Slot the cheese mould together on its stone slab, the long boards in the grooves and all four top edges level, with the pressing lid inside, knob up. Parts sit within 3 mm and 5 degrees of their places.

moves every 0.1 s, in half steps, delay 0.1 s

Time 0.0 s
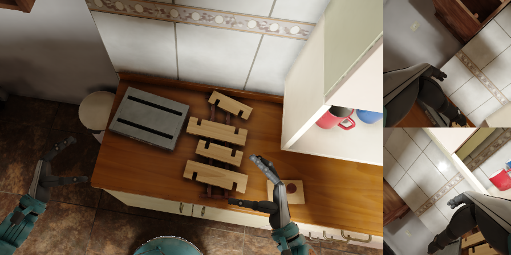C568 R534680288412502548547485587096t515488623i521606624m504606625e581675175 L427694304590501543543498410096t515512623i521394624m504394625e372677196

hold
B500505500
B500518501
B499534502
B499545502
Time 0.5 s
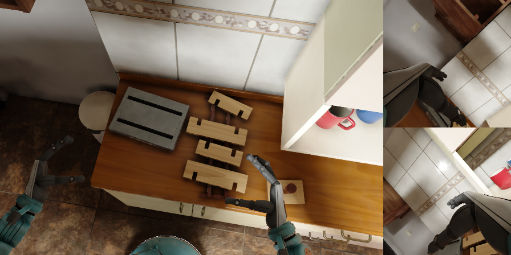C568 R531680289412501548547485587096t515488623i521606624m504606625e578675176 L423694304590501543543499410096t515512623i521394624m504394625e368677196

B499547502
B499540501
B499526501
B500510501
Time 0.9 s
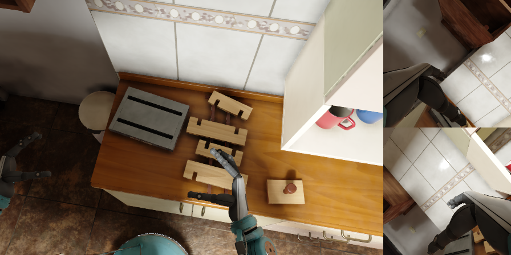C568 R509680292412502547547485587096t515488623i521606624m504606625e558675179 L401694307590500543543498410096t515512623i521394624m504394625e349677199

hold
hold
hold
hold
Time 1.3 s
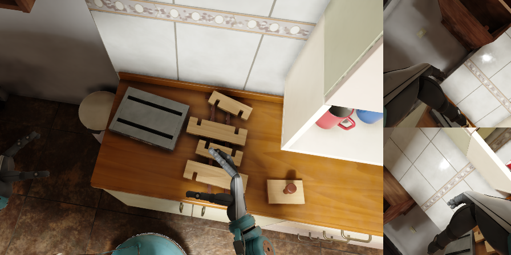C568 R509680292412502547547485587096t515488623i521606624m504606625e556675180 L401694307590501543543498410096t515512623i521394624m504394625e347677199

hold
hold
hold
hold
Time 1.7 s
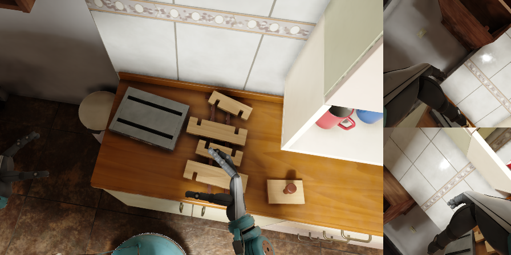C568 R509680292412502547547485587096t515488623i521606624m504606625e556675180 L401694307590501544544498410096t515512623i521394624m504394625e347677199

hold
hold
R500506500e502504501 L500506500e496504501
R500518500e507512502 L500516500e495512504
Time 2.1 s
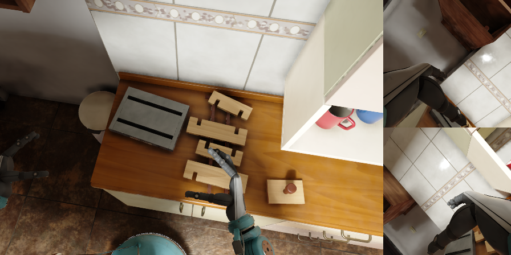C568 R509680292412502547547485587096t515488623i521606624m504606625e556675180 L401694307590501544544498410096t515512623i521394624m504394625e347677199

R500528500e509522503 L500528500e493524504
R500536500e509532503 L500538500e493534504
R500546500e507538504 L500546500e495540504
R500554500e503542503 L500554500e497542505
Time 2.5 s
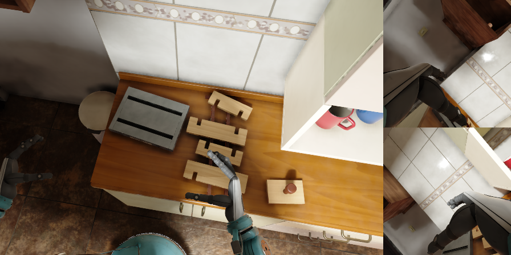C568 R509687292412502547547485587096t515488623i521606624m504606625e558679180 L401701307590501544544498410096t515512623i521394624m504394625e345681200

R500552500e503542503 L500552500e497540505
R501546502e503540503 L500546500e497540505
R500544500e505538503 L500542500e497538503
R500544500e505538503 L500542500e497538503
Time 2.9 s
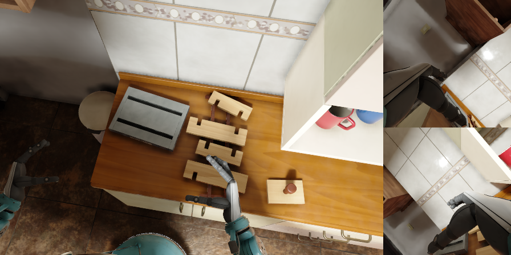C568 R509697292412502547547485587096t515488623i521606624m504606625e558688181 L401711307590501544544498410096t515512623i521394624m504394625e345690201

R500544500e504538501 L500542500e497538503
R500540500e504538501 L500540500e497538503
R500542500e504538501 L500542500e497538503
R500544500e502538501 L500544500e497538503
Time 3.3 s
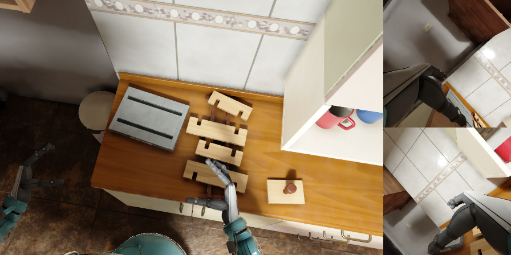C568 R509707292412502547547485587096t515488623i521606624m504606625e559696182 L401721307590501543544498410096t515512623i521394624m504394625e344698201

R500540500e502538501 L500542500e497536503
R500540500e504536501 L501540502e497536503
R500540500e505536503 L500540500e497536503
R500540500e505536503 L500540500e497536503
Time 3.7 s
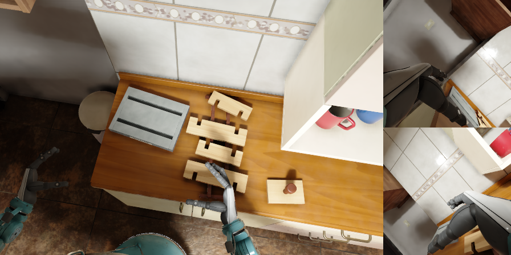C568 R509716292412502547547485587096t515488623i521606624m504606625e560704182 L401730307590501544544498410096t515512623i521394624m504394625e343706202

R500542500e503538503 L500542500e497536503
R500542500e503538503 L500542500e497536503
R500542500e505536503 L500542500e497536503
R500542500e505536503 L500542500e497536503
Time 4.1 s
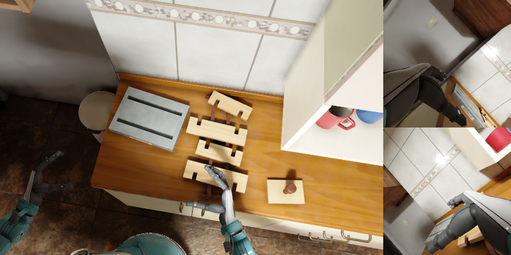C568 R509725292412502547547485587096t515488623i521606624m504606625e561712183 L401739307590501543543498410096t515512623i521394624m504394625e343714203

R500538500e505534503 L500538500e495534504
R500528500e507532502 L500528500e494530502
R500516500e507520502 L500516500e494518502
Re505506503 Le494506502
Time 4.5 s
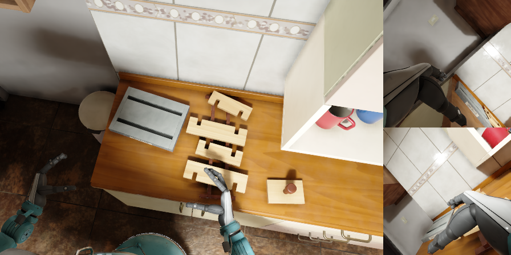C568 R509732292412502547547485587096t515488623i521606624m504606625e562720183 L401746307590501544544498410096t515512623i521394624m504394625e342721203

hold
hold
R500502500
hold
R500502500499500498500t500503501i500497501m500497500 L504500501t500497501i500503501m500503500
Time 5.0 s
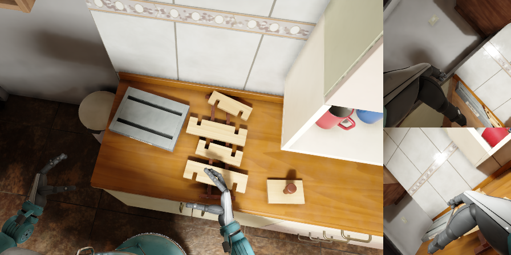C568 R509732292412502547547485587096t515488623i521606624m504606625e563720183 L401746307590501543544498410096t515512623i521394624m504394625e341722204

R504504505498502492500t500508501i500492501m500491500 L518494505503504503500t500492501i500508501m500509500
R509508510495502485500t500512501i500489501m500488500 L538486509507508508500t500489501i500511501m500512500
R513512517494504475500t500511500i500488500m500488500 L563476517510512514500t500488500i500512500m500512500
R517514522492504467500t500504500i500499500m500499500 L583470521512516519500t500489500i500511500m500512500
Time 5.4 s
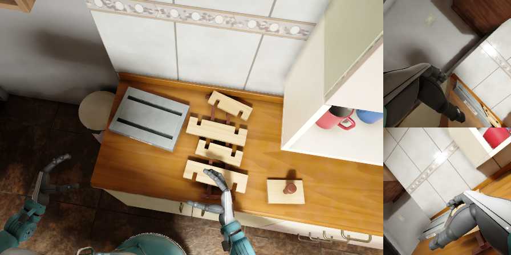C568 R510733293413508548546484587087t515496625i521597626m504598625e563720184 L405745308591502541541502409088t515505625i521403626m504402625e342724205

R517516522489504464500t500509501i500495501m500497500 L595464524515518521500t500488500i500511500m500512500
R519516521489504464500t500504500i500497500m500497500 L597462525515520523500t500486500i500512500m500512500
R521516521489504464500t500504500i500497500m500495500 L597462523518520524500t500487500i500511500m500512500
R520514519485504465500i500499499m500495500 L596460520518518524500t500489500i500512500m500512500
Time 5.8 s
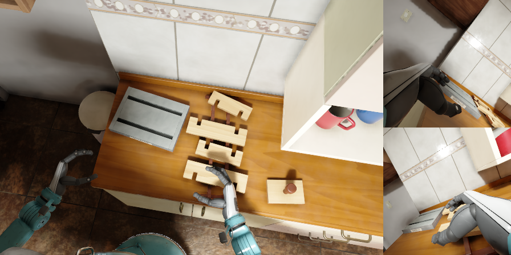C568 R514737298419532549544478587072t515505625i521591626m504593625e566719186 L424738312595512530528516405059t515490624i521417626m504416625e347732216

R519512515483502465500t500504500i500499500m500498500 L592460516520518525500t500491500i500511500m500512500
R520512513481502466500t500515499i500491500m500495499 L588458514520518525500t500492500i500506500m500505500
R522512512480500466500t500501500i500499500m500499500 L578460510521516527500t500498500i500504500m500504500
R524512510478500469500t500496500 L573460506523514527500t500497500
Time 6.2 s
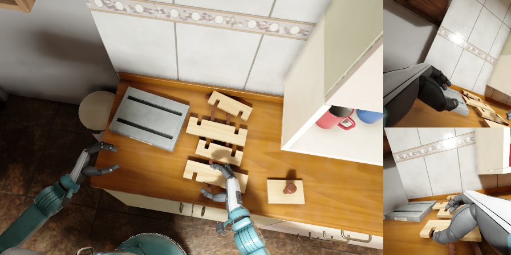C568 R518741301432557545540477589063t515510625i521588626m504588625e570715192 L444730316595526520511533406033t515478625i521430626m504430625e353738231

R523508506475500472500i500503500 L568460503523514527500t500498499i500504499m500502499
R523506501473498473500 L563462500523514527500t500492498i500507498m500504499
R528504502471496473500 L558462497524514526500t500499500i500501500m500501500e520488580
R530502504471496473500 L555462496524512526500i500498501m500499501e521486577
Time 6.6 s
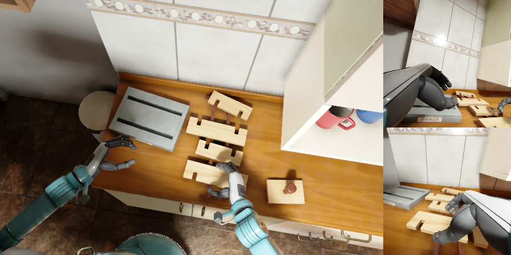C568 R524744302446578532535486593066t515506625i521588626m504588625e578706201 L459722316590541516493549413026t515474624i521434625m504432625e358739247

R535496506474494474500 L550464493524510526500
R538490508478492475500 L549464490524510524500m500499500
R534484511484490480500 L547464490524510524500
R528484508490490486500 L545464491524510526500
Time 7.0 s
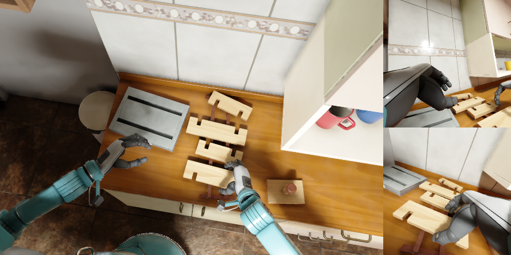C568 R532744303462591514530497595067t515506625i521588626m504588625e582698210 L470715315582555518476561424028t515475624i521432626m504432626e364736262

R516490506 L543464489524510526500
R505498503499498498500 L540466488523510522500
L533474490518508518500
L522484496512506513500
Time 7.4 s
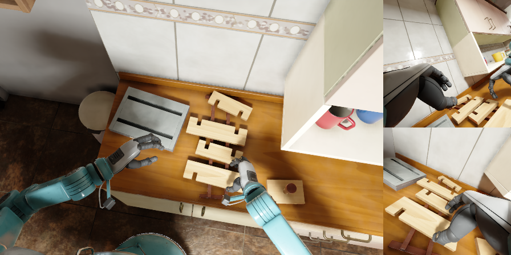C568 R536742304467594508525500597067t515506625i521588626m504588625e583697212 L479708313572565524459567438028t515475624i521432626m504432625e372731276

L510492499
hold
hold
R500502500
R500512500 L500500500
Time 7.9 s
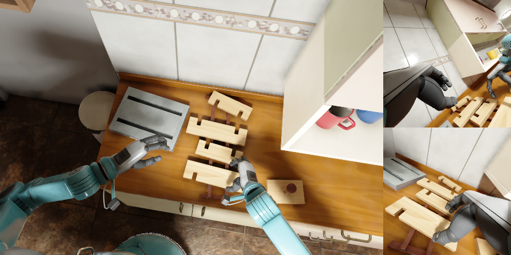C568 R536742304467594508525500597067t515506625i521588626m504588625e583697212 L481705312569568526454568443028t515475624i521432626m504432625e375728280

R499526498
R499536498
R500538500
R500534500
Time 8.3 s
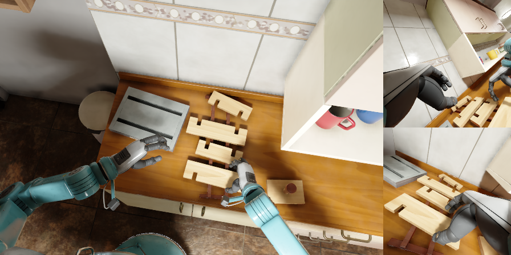C568 R536747303467594508525500597067t515506625i521588626m504588625e582699212 L481705312569568526454568443028t515475624i521432626m504432625e375728280

R500526500
R500514500
R500506500
hold
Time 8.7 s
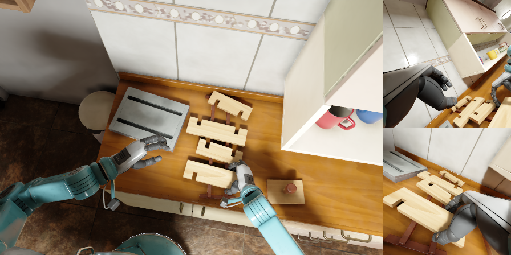C568 R536752303467594509525500597067t515506625i521588626m504588625e581702211 L481705312569568526454568443028t515475624i521432626m504432625e375728280

Rm500501500
Rt500502500i500499500m500497500
Rt500505500i500497500m500495500
hold
Ri500497500m500495500
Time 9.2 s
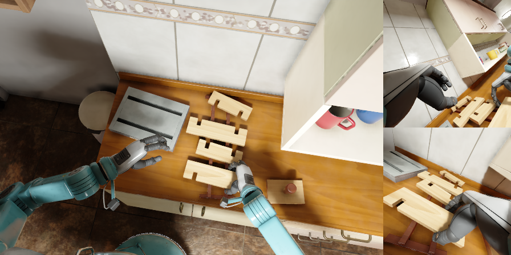C568 R536752303467594508525500597063t515507625i521586626m504584625e581702211 L481705312569568526454568443028t515475624i521432626m504432625e375728280

Rt500505500i500496500m500495500
Ri500496500m500499500
Rt499500500i500496500m500501500
Ri500496500
Rt500506500m500497500
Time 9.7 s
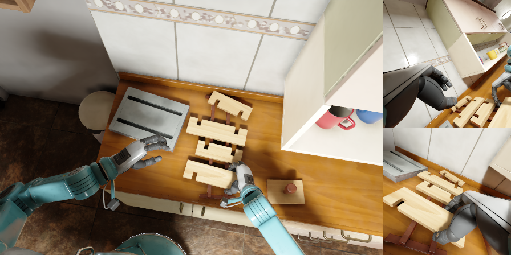C568 R536752303467594508525501597060t516507624i521582626m504583625e581702211 L481705312569568526454568443028t515475624i521432626m504432625e375728280

Rt501518499i500490499m500493499
Rt501530496i500484497m500490498
Rt501531495i499483497m500490498
R500500500t501532495i499482497m500489498
R501484502t501532494
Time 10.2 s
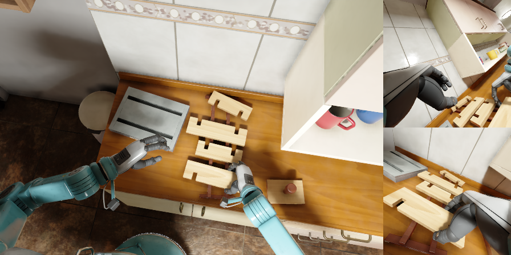C568 R536752303467594508525501597056t516509624i521580625m504580625e581702211 L481705312569568526454568443028t515475624i521432626m504432625e375728280

R499464502501500502500
R490444507493500506500
R477434513485502513500
R465442521478502517500
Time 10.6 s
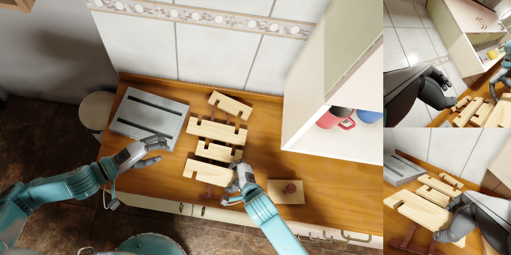C568 R535747304466594507525501597056t515510624i521580625m504581625e582700213 L481705312569568526454568443028t515475624i521432626m504432625e375728280

R457458523473502521500
R455468524471500523500
R455470524471500523500
R454470522471502523500
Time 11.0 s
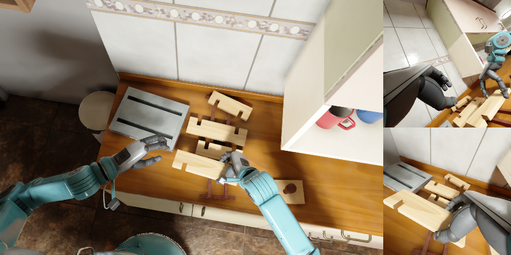C568 R526735308452587490524524594056t515510624i521580626m504581625e578705227 L481705312569568526454568443028t515475624i521432626m504432625e375728280

R452470523471502523500
R455470524471502523500
R455472524471502521500
R457474523473502521500
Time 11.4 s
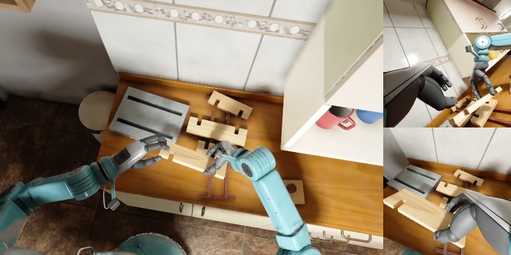C568 R516728312438574473519548586056t515510624i521580626m504581625e571708242 L481705312569568526454568443028t515475624i521432626m504432625e375728280

R458474521475502520500
R467480516480502516500
R476486511485502513500
R487492506
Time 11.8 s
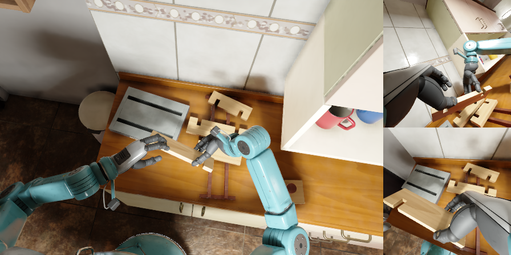C568 R507723316428558461512565575056t515510624i521580626m504581625e564708254 L481705312569568526454568443028t515475624i521432626m504432625e375728280

R496496501
hold
R502500499500500500500
hold
